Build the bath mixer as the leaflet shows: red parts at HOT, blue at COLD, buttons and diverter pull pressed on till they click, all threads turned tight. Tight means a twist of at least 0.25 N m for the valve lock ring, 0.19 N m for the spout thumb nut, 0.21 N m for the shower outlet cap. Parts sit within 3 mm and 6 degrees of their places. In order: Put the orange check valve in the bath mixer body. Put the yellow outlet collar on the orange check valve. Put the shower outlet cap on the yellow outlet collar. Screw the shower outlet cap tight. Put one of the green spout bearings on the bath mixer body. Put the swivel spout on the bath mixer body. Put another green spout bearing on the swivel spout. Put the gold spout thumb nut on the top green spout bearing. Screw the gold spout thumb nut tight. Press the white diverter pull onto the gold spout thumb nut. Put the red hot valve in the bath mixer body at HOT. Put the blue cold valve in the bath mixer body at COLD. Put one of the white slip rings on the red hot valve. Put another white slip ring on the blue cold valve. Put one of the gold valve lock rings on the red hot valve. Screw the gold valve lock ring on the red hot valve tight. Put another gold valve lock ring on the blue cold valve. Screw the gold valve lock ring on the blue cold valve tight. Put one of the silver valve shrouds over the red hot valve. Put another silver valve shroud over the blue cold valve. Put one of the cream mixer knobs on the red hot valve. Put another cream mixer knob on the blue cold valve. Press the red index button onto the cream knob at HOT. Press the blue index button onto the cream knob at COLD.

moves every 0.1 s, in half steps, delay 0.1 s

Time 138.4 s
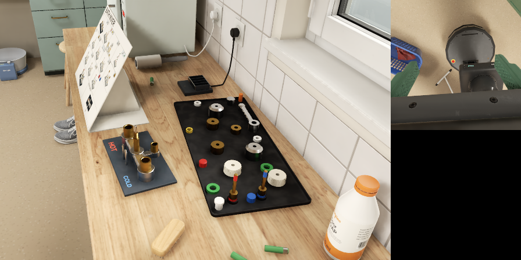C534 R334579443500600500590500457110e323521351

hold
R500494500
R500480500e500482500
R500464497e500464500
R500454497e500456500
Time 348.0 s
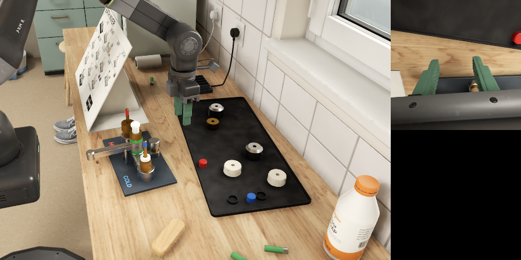C534 R500648480500600500555500416047e429529470

R573516559500438500500
R565516559500442500500
R555512558500450498500
R541508549500462498500
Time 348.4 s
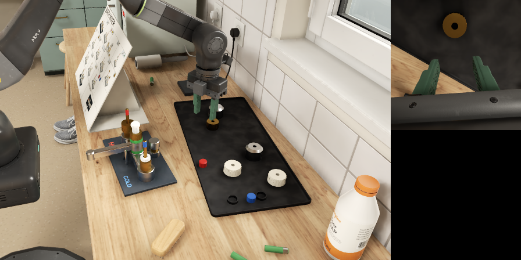C534 R513651491499600500583500443047e438538476

R528506537500472498500
R516504523502484498500
hold
R500498500500498500500
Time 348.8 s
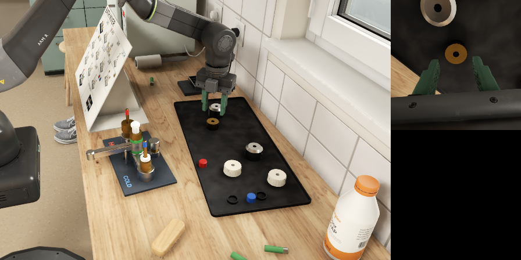C534 R519653498500600500591500459047e442544481

R498498498
hold
R498508498
R498524498
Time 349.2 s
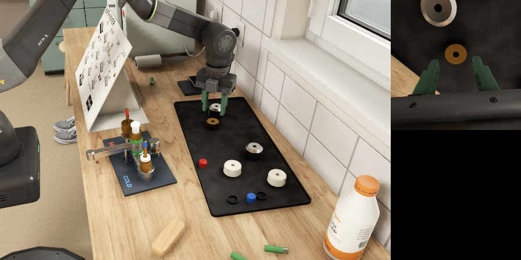C534 R519653498500600500592500460047e442544481

R498542498
R498554500
R498550500
R498530500
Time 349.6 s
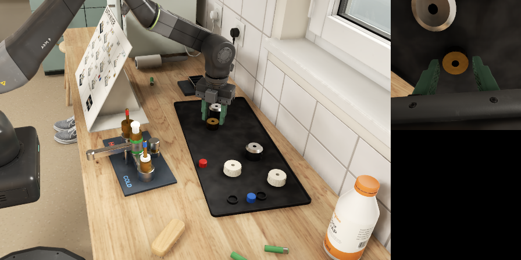C534 R519664498500600500592500460047e446550483

R498512500
hold
hold
R498498498500500498460
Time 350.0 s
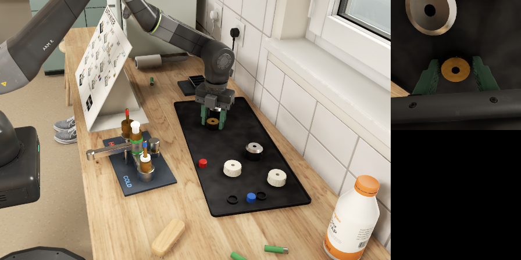C534 R519665498500600500592500460047e447550483

R498498498500500498460
R498498500500500500460
hold
hold
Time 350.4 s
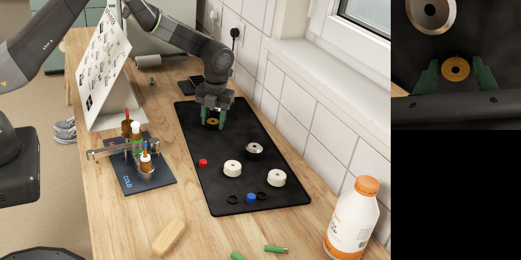C534 R519665498500600500592500460044e447550483

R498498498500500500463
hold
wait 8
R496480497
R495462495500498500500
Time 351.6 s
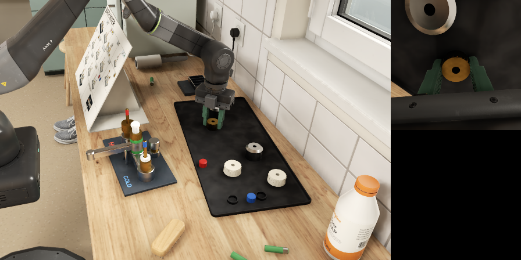C534 R519665498500600500592500460037e447550483

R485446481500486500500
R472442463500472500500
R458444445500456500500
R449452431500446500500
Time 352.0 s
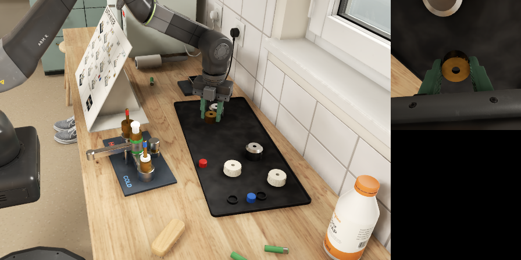C534 R516656494500600500595500470037e441543479

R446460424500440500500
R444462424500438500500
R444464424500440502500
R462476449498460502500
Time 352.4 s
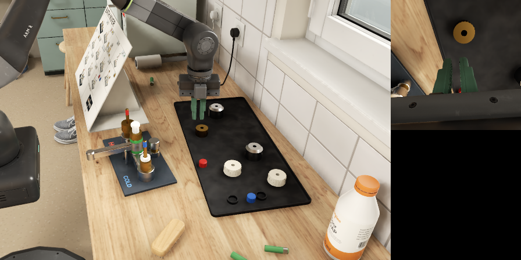C534 R505646478501600501599499513000e431530469

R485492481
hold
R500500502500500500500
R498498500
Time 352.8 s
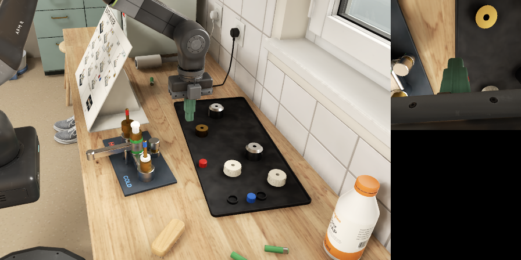C534 R500644472500600500595500531000e428527466

hold
R500500502
R506506513
R512512524500500500540
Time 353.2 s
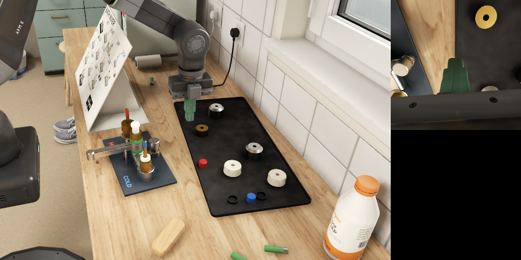C534 R500644472500600500595500531000e428528466

R520520538500500500540
R527524547500500500540
R528526549500500500540
R527524545500502500540
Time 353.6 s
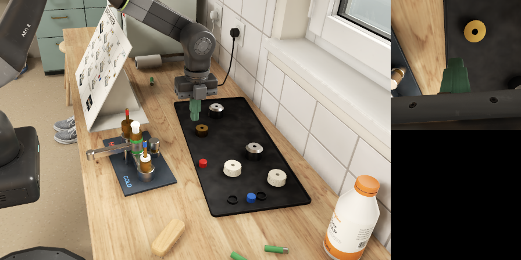C534 R505648480500600500595500531000e432532470

R520518536500502498527
R512512524
R504504511
hold
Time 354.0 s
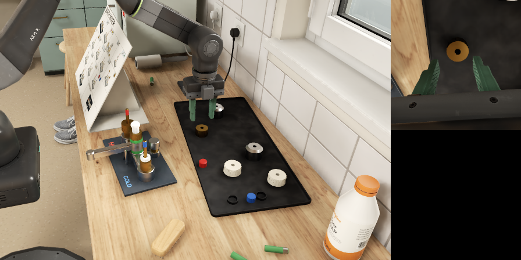C534 R510652488500600500595500530048e437537475

hold
hold
R500516500
R500536500
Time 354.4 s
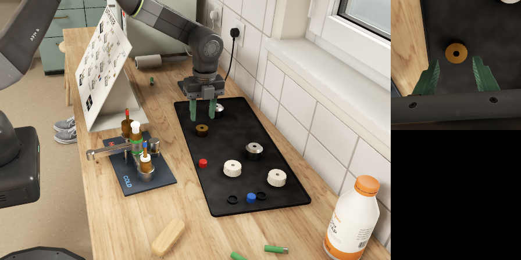C534 R510653488501600500595499530048e437537476

R498552500
R498554500
R498540500
R498520500
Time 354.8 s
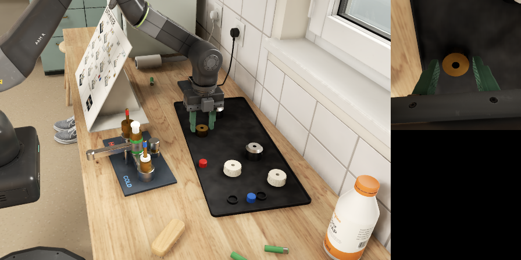C534 R510664488500600500595500530048e441542477

R498506500
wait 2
R498498500500500500460
R498498500500500500460
R498498500500500500460
hold
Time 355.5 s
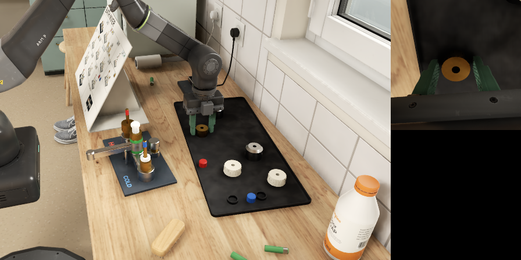C534 R510665488500600500595500530048e443543478

hold
R498500498500500500490
R498500498500500500490
R498500498500500500490
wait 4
R498482498
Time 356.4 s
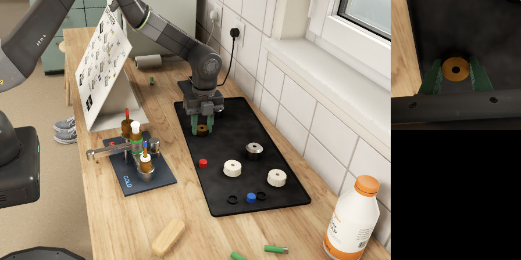C534 R510665488500600500595500530037e443543478

R495464495500498500500
R486446484500490500500
R475438467500480500500
R462440447500470500500
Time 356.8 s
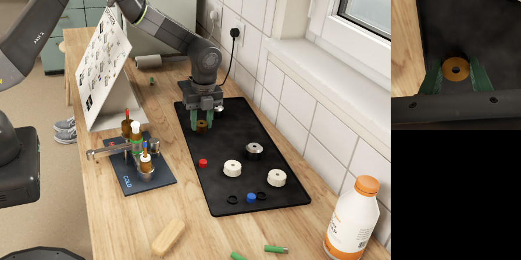C534 R509659487500600500594500533037e439539476

R452448433500464500500
R449452427500460500500
R448456424500458502500
R446458424500458502500
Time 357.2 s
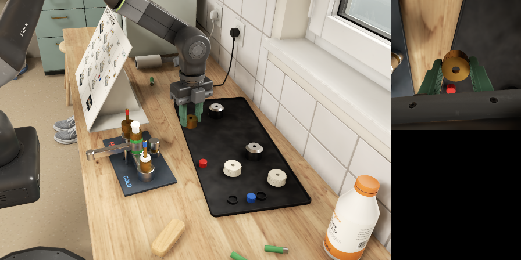C534 R498646471501600500580499560037e426526465

R448458424500458500500
R448458424500458500500
R446458424498458500500
R446458424498458500500
